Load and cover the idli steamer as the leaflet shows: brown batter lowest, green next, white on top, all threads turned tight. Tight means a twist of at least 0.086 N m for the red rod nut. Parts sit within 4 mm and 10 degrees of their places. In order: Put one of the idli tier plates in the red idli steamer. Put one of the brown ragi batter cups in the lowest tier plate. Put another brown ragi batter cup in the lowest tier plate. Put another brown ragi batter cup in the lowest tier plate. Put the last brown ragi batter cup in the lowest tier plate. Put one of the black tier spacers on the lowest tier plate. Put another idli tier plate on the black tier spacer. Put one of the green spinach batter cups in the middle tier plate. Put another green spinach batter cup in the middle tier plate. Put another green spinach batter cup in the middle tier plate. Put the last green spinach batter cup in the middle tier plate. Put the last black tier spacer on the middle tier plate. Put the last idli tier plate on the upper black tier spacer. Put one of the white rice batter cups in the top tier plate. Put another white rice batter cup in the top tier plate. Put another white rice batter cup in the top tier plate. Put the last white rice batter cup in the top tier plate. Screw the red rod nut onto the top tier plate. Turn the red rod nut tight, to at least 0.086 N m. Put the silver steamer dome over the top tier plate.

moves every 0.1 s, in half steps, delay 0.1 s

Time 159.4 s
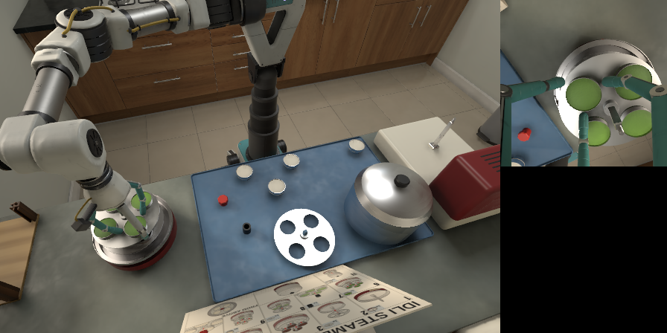C552 R428653324500600500425500566063t500462699i533519700m467519699e404577411

R515438505t500503500i497499500m502499500
R543442510t500508500i492496500m507496500
R574458515t500512500i489494500m510494500
R602484520t500506500i496497500m505497500e522482483
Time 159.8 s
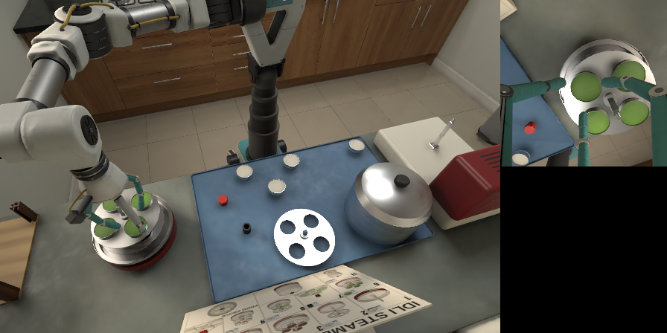C552 R430646325500600500425500566057t500465700i530517700m469518699e404575411

R620504522t500505499i494496498m506497499
R629522523t500502500i498499500m502499500
R632532523i497499500m502499500
R632540526t500505499i493496499m506496499
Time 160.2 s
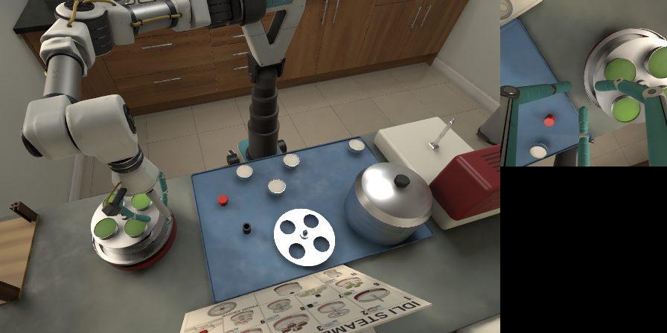C552 R447645327500600500425500566039t500474699i522512699m477513699e408572408

R632542526t500501500i499500500m501500500
R630544524t500504499i495497499m505497499
R630546524t500498501i504502501m498501501e556500461
R629550523e562502459
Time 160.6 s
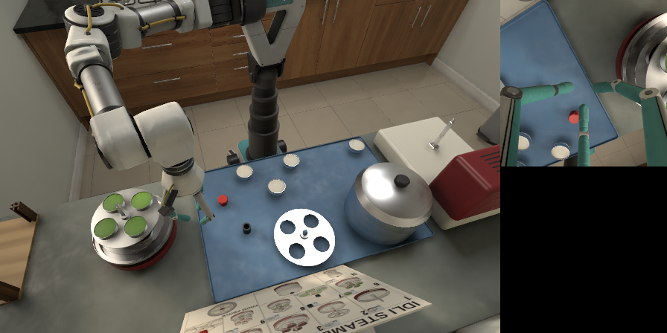C552 R468652330499600500425499566032t500477699i518511699m480511699e415572402

R623552522
R609552521
R591554519
R566548514
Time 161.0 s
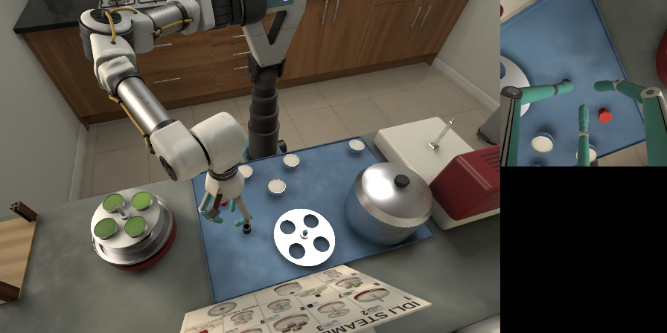C552 R487660333499600500425499566036t500476700i521512699m479512699e425572396

R540540510
R521524506
hold
R504502505
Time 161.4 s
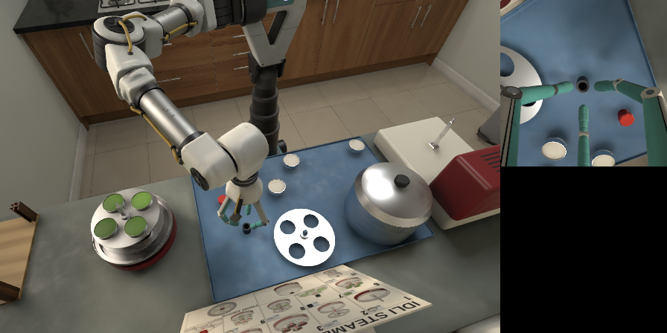C552 R496668335500600500425499566036t500476700i521512699m479512699e431575393

hold
hold
hold
R500508503
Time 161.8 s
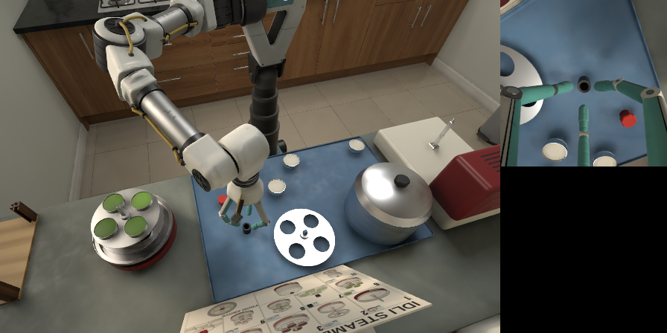C552 R496668335500600500425500566036t500476700i521512699m479512699e431575392

R500520503
R500538503
R500548503t500502500i498499500m502499500
R500548503t500504499i495497499m505497499
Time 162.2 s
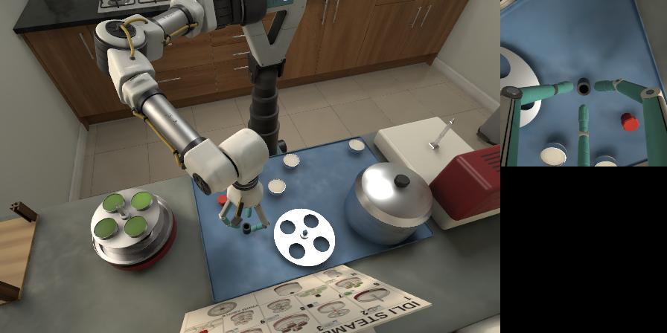C552 R496672335500600500425500566036t500476700i521512699m479512699e431576392

R501538504t500502500i498499500m502499500
R501522504t500503499i496498499m504498499
R501510504t500499501i501501501m499501501
hold
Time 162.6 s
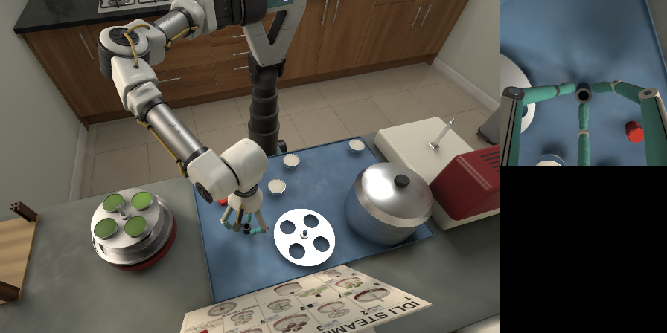C552 R496678335500600500425500566027t500479699i517510699m483510699e431579392

Rt500501501i499499501m501499501
Rt500506500i496497500m505497500
Ri495497500
Rt500506500i495497500m505497500
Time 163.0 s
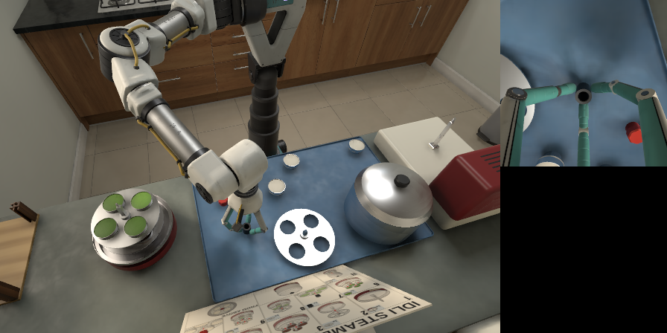C552 R496679335500600500425500566023t500482700i516509700m485508700e431580391

Rt500502499i498499499m502499499
Rt500506498i493496497m507496497
Rt500509496i488493495m512493495
Ri489494496m511493496
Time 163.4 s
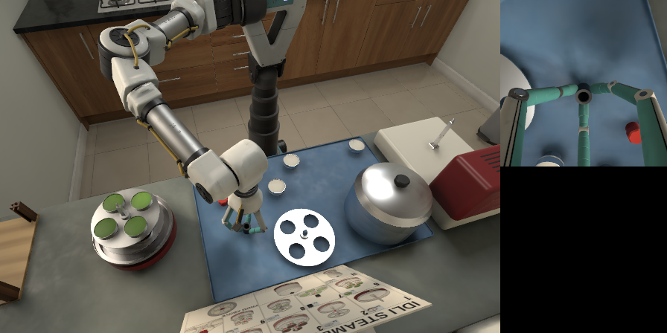C552 R496679335500600500425500566019t500484699i514508699m487508699e431580391

hold
Rt500507498
hold
hold
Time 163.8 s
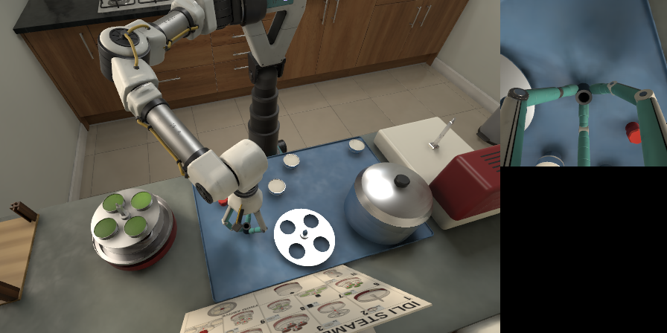C552 R496679335500600500425500566019t500485699i514508699m487508699e431580391

R501486502
R500472503
R494446502
R483426502
R459410502e464468523
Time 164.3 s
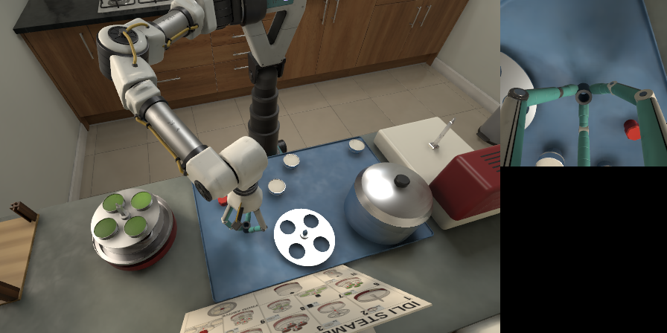C552 R495675335500600500425500566019t500485699i514508699m487508699e431578392

R432404501e447468533
R408406501e433474542
R395412502e432478546
R387420501
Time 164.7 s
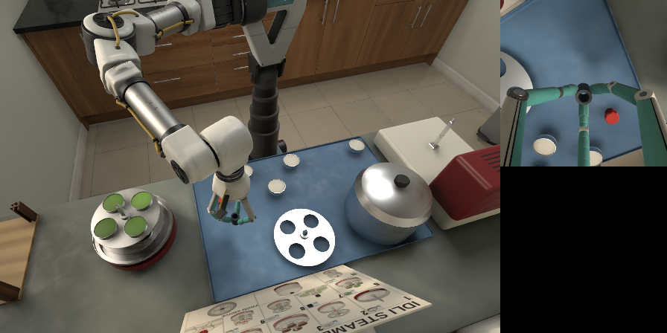C552 R487661334500600500425500566019t500485699i514508699m487508699e423573397

R382424499
R380426499
R378428500
R378432500
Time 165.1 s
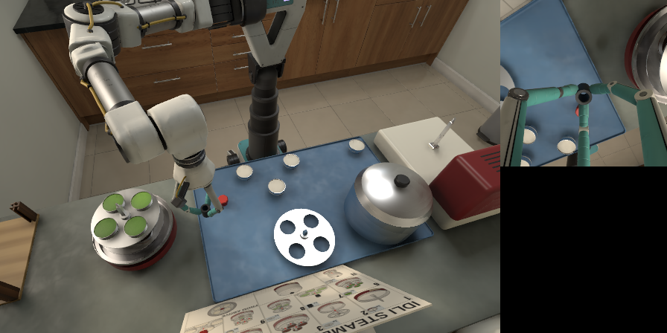C552 R468649334501600500425500566019t500485699i514508699m487508699e413571405

R377432499
R377434499
R377436499
R375440500e471496531
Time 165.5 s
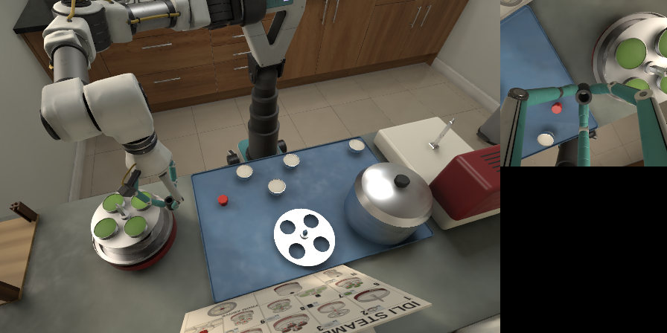C552 R448639333501600500425501566019t500485699i514508699m487508699e404572412

R375448500
R384464501
R395484502
R426504501
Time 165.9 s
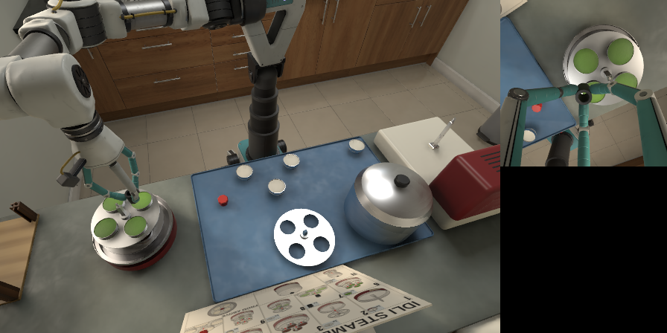C552 R429631333501600500425500566019t500485699i514508699m487508699e400572417

R454518503
R481516503
hold
hold
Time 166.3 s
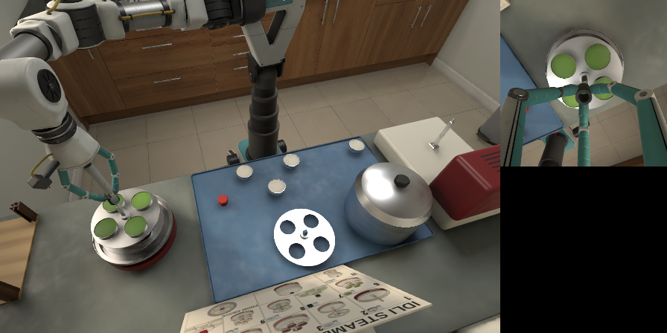C552 R419633333500600500425500566019t500485699i514508699m487508699e397574419

R500498503498502501500
hold
hold
hold
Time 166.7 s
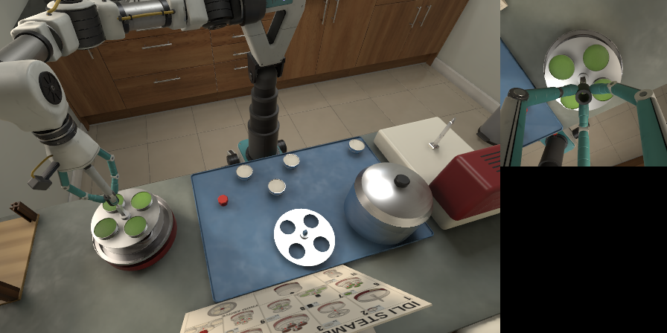C552 R418633333500600500426500567019t500485699i514508699m487508699e397574419

hold
R504502505t500506499m512494496
R504506505
R504510505
R501512504
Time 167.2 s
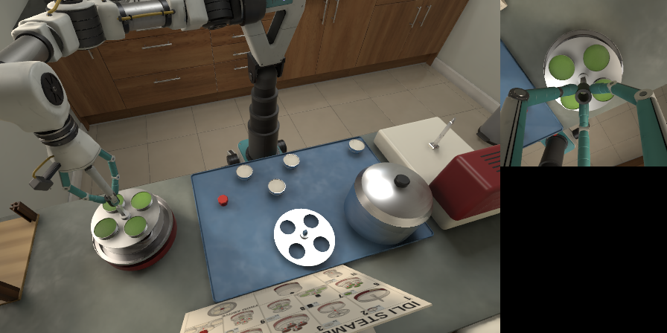C552 R418634333500600500426500567019t500484699i514508699m487508699e397574419

R501512504
R501512504
R503512503t500508498i489494496m510493496
R503512503
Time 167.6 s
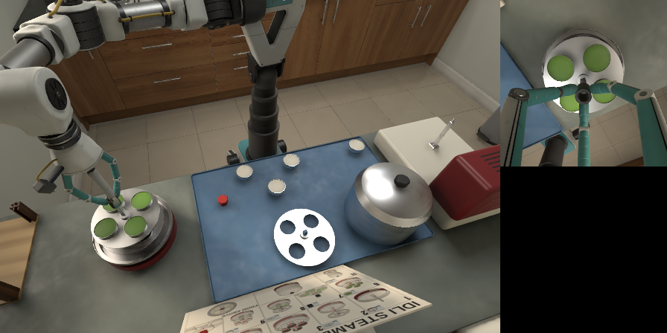C552 R418636333500600500426500567019t500484700i514508699m488508699e397575419

R501514502
R500512503
R501512504
R501510504
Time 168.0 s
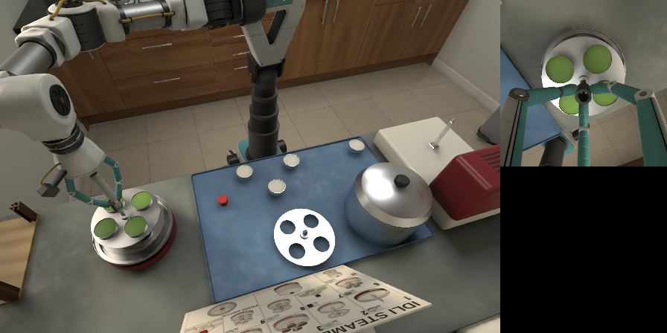C552 R418639333500600500426500567018t500484700i514508699m487508699e397576419

R503508503
hold
hold
hold
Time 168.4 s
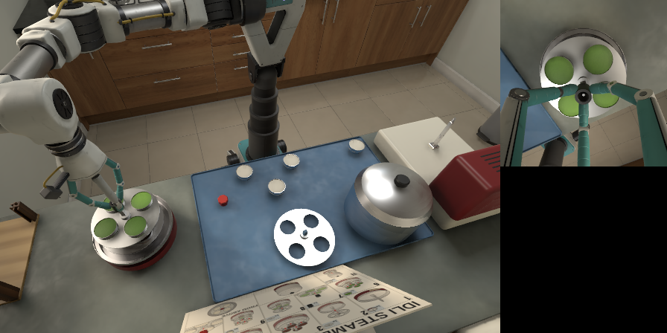C552 R418641333500600500426500567018t500484700i514508699m487508699e396576420

R501496504
Rt500506498i491496497m509494497
hold
hold
Rt500505499i492496498m508495497
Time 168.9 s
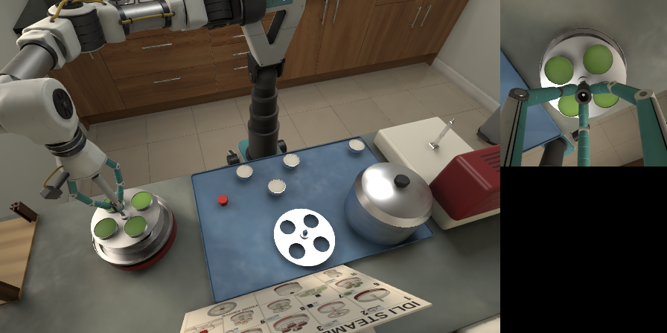C552 R418641333500600500426500567019t500484700i514508699m487507699e396576420

R501496504
hold
Ri493496497
hold
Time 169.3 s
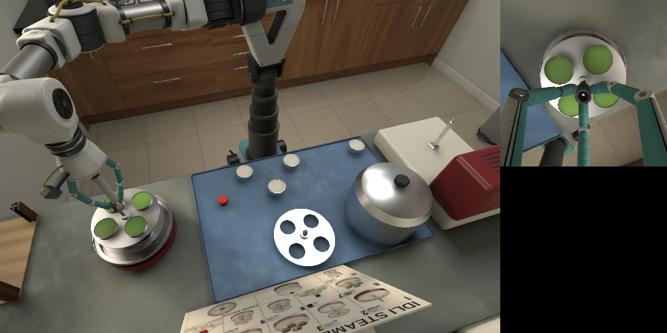C552 R418640333500600500426500567019t500484700i514508700m487507699e396576420

hold
R503506503
R503516503
R501530504
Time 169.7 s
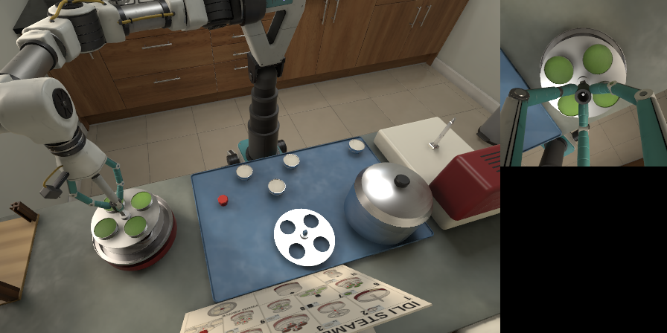C552 R418641333500600500426500567019t500484700i514508699m487507699e396576420

R501538504
R501536504
R501528504
R503516503
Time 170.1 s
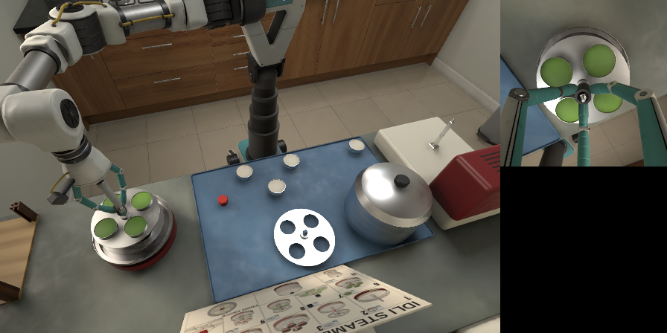C552 R418646333500600500426500567019t500484700i514508699m487507699e396578420

R503506503
hold
hold
hold
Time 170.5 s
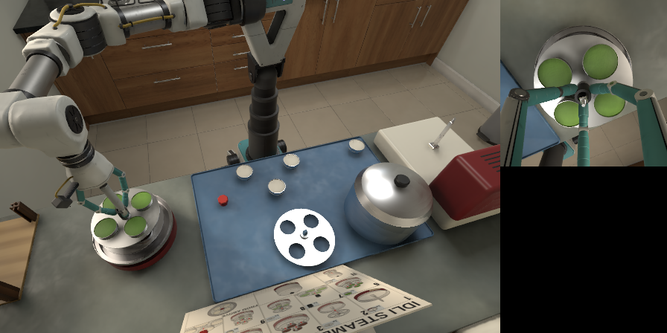C552 R418649333500600500426500567019t500484700i514508699m487507699e396579420

Rt500503499i497498499m504498499
Rt500501500i500500501m500500501
Rt500499500i501500500m499500500
Rt500498500i501501500m499500500
Rt500497500i501501499m498501499
